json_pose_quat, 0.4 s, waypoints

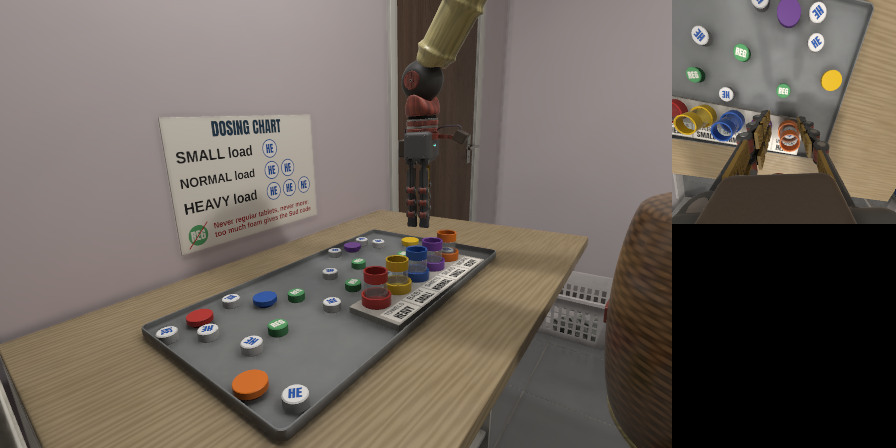R 552 10 116, 0 -1 -100, 31 -95 1, 43. Camera 108 681 316, 71 -66 -26, -69 -72 -5
{"arm": {"position": [0.552, 0.010, 0.116], "rotation": [0.003, 0.987, 0.158, -0.002], "gripper": 0.043}}

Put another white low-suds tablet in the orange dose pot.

{"arm": {"position": [0.699, 0.085, 0.082], "rotation": [0.001, 0.972, 0.236, -0.002]}}
